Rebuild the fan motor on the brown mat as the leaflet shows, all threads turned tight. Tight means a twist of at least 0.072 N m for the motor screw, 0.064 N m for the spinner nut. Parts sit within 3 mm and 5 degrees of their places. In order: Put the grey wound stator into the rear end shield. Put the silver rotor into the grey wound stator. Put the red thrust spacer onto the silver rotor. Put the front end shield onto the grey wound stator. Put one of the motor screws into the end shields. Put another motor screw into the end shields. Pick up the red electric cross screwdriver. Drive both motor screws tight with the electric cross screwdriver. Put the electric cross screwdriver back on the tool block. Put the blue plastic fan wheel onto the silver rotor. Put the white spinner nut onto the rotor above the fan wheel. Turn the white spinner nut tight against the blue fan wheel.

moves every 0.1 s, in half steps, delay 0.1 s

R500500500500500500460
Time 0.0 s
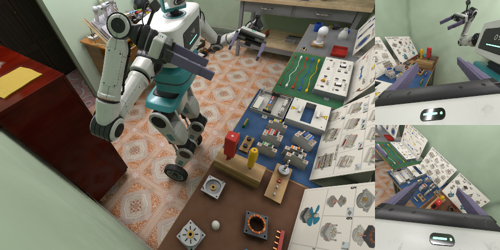C549 R508583375586550489505471405128e422612351 L554622462459507409412471538128e534657566

R504492494502498496460
R507478484505494488460
R512464471511488479500
R518452459513486473500
R521450445512488469461
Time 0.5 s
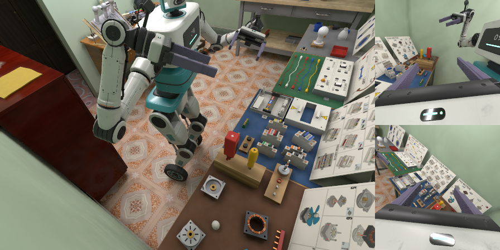C549 R510576369592538499509476403088e423619353 L554622462459507409412471538128e534657566

R520454433512490467500
R524460423512490467500
R527468410512494467500
R533482404512498469500
R539496404511500473500
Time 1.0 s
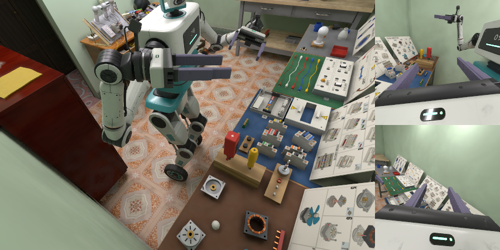C549 R518566347599509510511485402070e424629356 L554622462459507409412471538128e534657566

R545508407507502480500e504512504
R549520411505504486500
R554532417506506492500
R558542423504508496500
R560552429502508500500
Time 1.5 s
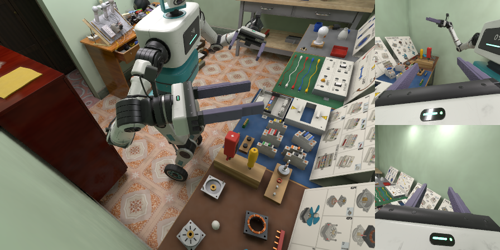C549 R532573323600497507507490401070e427629355 L554622462459507409412471538128e534657566

R561558435500506506500
R559566441499506510500
R557574447497508514500
R553582449497508520500
R545586451495506524500
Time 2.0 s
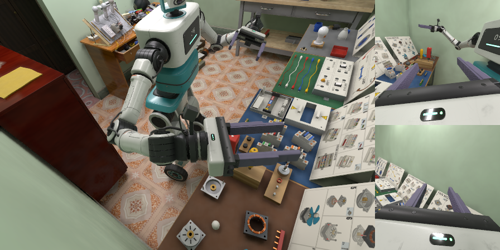C549 R549595306600510501502488401070e431622351 L554622462459507409412471538128e534657566

R533592452496506528500
R521598451496508532500
R507598448494510534500
R491596448496510536500
R477592449498510536500
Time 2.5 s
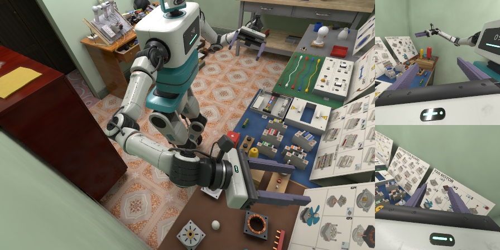C549 R552619293593536494500485401070e437614347 L554622462459507409412471538128e534657566

R465586450500510536500
R453580452502512536500
R445576455504514536500
R458570464510514530500
R483566479519514523500
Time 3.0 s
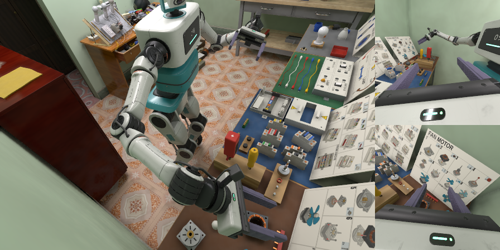C549 R541640281576563487494487401070e442612346 L554622462459507409412472538128e534657566

R524546503521510511500
R568518526518504497500
R592494543513498489500
R599478549509494485500
R584474544505494488500
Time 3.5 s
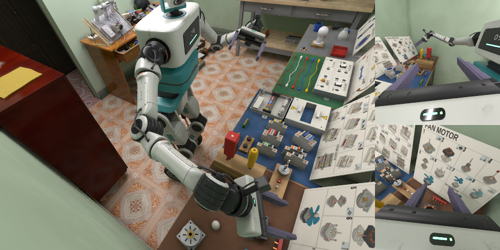C549 R560643289578563497493504400070e458617347 L554622462459507409412471538128e534657566

R566476535503494490500
R541482524502496492500
R519494509
R504500502
hold
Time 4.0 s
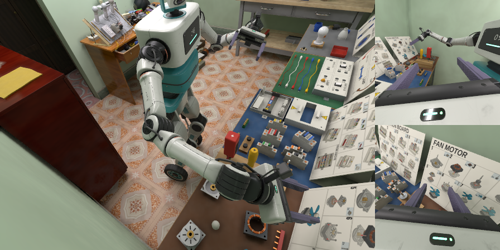C549 R568641294581559499496505400070e464617348 L554622462459507409412471538128e534657566

R498500500
Re506508502
Re516518507
Re523522509
Re525522511
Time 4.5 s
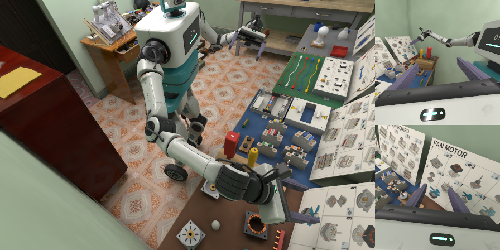C549 R568641293581559500496505400070e466620349 L554622462459507409412471538128e534657566

Re525520511
Re527520513
Re529518512
R502500500500500500500e531514514
Re533510514
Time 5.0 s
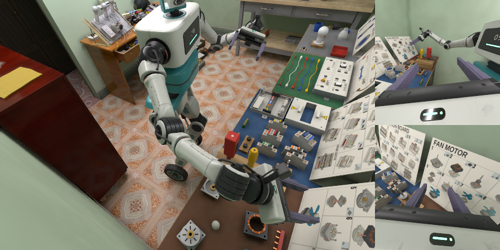C549 R568641293581559500496505400070e474625353 L554622462459507409412471538128e534657566

R500500500
hold
Re506502502
hold
hold
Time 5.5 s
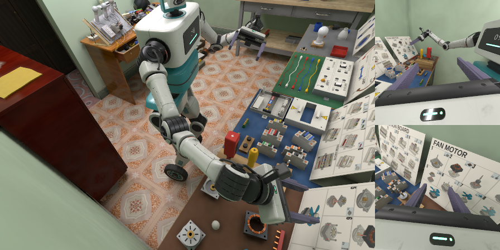C549 R568641293581559500496505400070e477626354 L554622462459507409412471538128e534657566

R478516501500504502503
R456534504500508502509
R436550505498510502500
R424560508498512504511e429570524
R418564508498514504500e428568532
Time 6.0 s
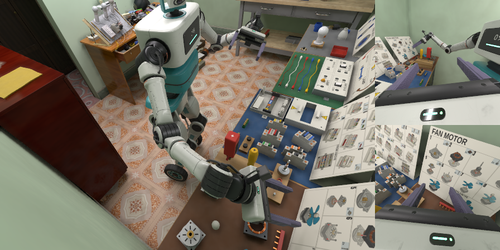C549 R555651295579561493488504401084e464640357 L554622462459507409412471538128e534657566

R418566508498514504506e430562536
R420566508498512504500
R424564508498512504505
R432562506498514504500
R444556503498514504500
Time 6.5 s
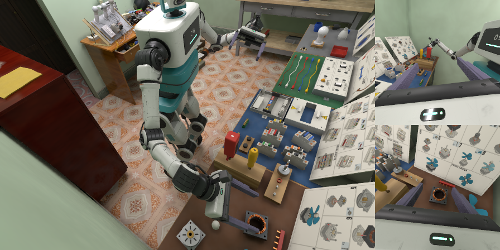C549 R534668296575563481474501403095e446654368 L554622462459507409412471538128e534657566

R472544500500508504500e485522527
R498532496500504502500
R506520496
R504512500500502502503
hold
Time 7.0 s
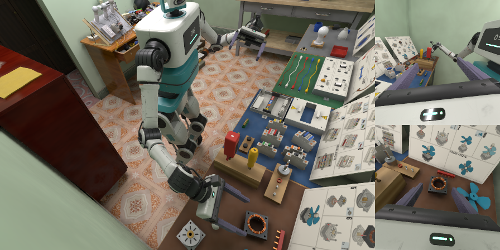C549 R531676296573564477470500405095e444658372 L554622462459507409412471538128e534657566

R502500500
hold
hold
hold
R516514491
R531526484
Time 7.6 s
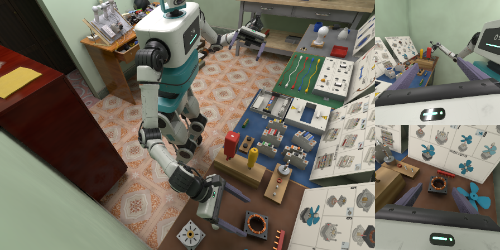C549 R531676296573564477469500405098e445657372 L554622462459507409412471538128e534657566

R535530484
R531526486
R530526490
R528526493
R518518493
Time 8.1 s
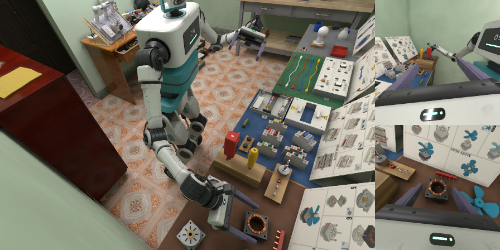C549 R540684292573565477470500405098e452656370 L554622462459507409412471538128e534657566

R508508496
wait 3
R500500500500500500460
R500500500500500500460
R500500500500500500460
hold
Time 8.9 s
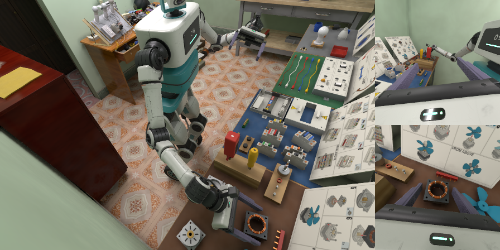C549 R542686291573564477469500405098e453656370 L554622462459507409412471538128e534657566

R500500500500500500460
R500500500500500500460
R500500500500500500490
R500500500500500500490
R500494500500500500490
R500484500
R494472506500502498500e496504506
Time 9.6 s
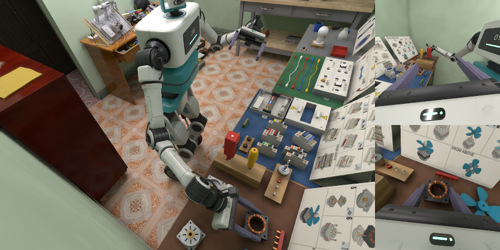C549 R542685292572565477469500405074e453656369 L554622462459507409412471538128e534657566

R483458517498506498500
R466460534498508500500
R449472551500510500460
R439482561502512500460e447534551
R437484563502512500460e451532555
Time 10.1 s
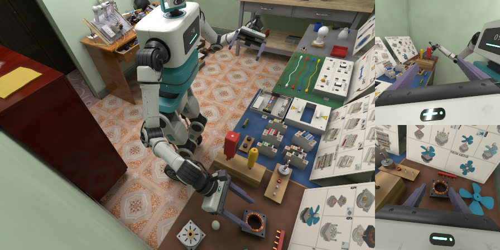C549 R530675303570564469460499408047e443662378 L554622462458507409412471538128e534657566

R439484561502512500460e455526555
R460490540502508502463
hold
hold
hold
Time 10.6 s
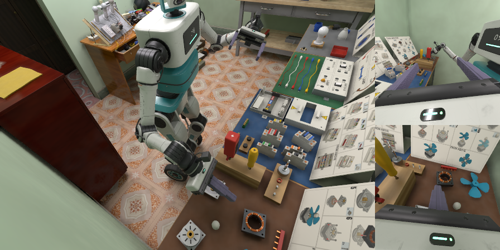C549 R523673310568564466455500410000e436665385 L554622462459507409412471538128e534657565

hold
R503498484500496500524
R506498468500492500540
R508498462500492500540
R508498466500492500540
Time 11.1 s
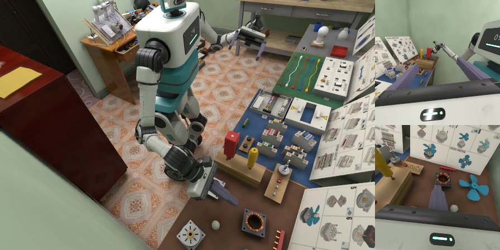C549 R524673304570565469460500408004e437662380 L554622462459507409412471538128e534657566

R510500467500492500540
R512504471500492500540
R517510479500492500540
R519514485500494498534
R514512491500496500500
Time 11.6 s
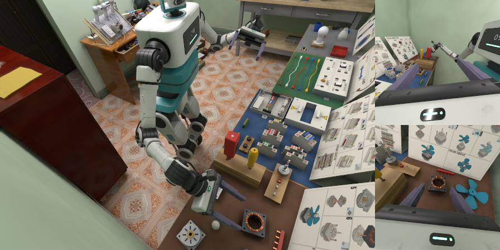C549 R528675298572564475467500406098e441658374 L554622462459507409412471538128e534657566

R508506496
hold
R502502500
hold
hold
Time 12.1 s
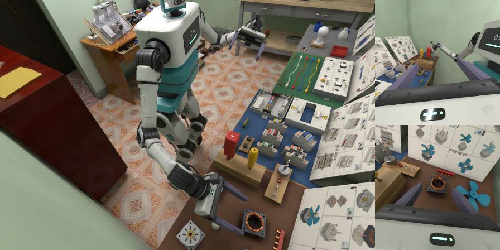C549 R529676297572565475467500405098e442658373 L554622462459507409412471538128e534657566

hold
R516514493498498498500
R531528486
R535532486
R531528488e530502498
R530526490
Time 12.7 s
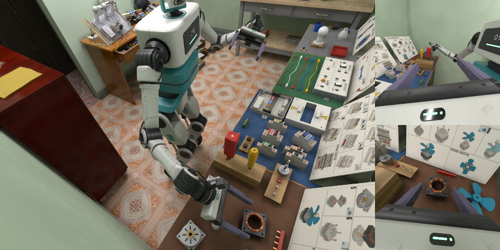C549 R536682294573564476469500405098e448658372 L554622462459507409412471538128e534657566

R528524491
R518516493
R508508498
hold
hold
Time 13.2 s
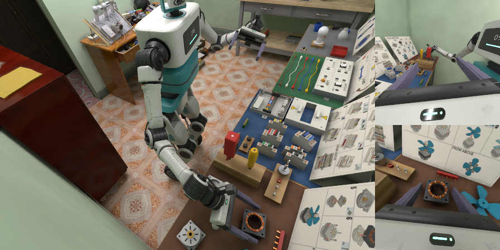C549 R541686293573564475468500405098e451658371 L554622462459507409412471538128e534657566

hold
R500500500500500500460
R500500500500500500460
R500500500500500500460
hold
R500500500500500500460
R500500500500500500460
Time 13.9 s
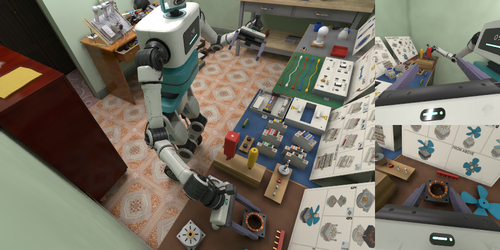C549 R541686293573564475468500405074e451658371 L554622462459507409412471538128e534657566

R500500500500500500490
R500500500500500500490
R500496500500500500490
R500486500
R490472509500502500500
R475454523498506498500
R454452545500510498500e458524534
